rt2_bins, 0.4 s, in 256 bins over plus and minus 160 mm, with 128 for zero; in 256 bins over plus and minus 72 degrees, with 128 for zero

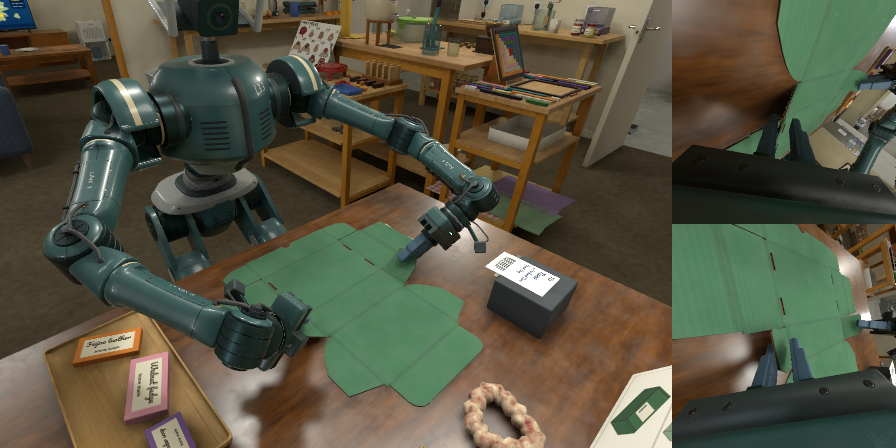R 512 -146 783, -36 67 -65, 1 70 71, 18. L 514 154 783, -33 -68 -66, 0 -70 72, 17. Base. Camera 910 -438 1314, -61 58 -54, 68 73 2

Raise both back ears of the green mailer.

0 128 132 126 134 128 128 218 128 124 126 122 127 128 219 128 128 128
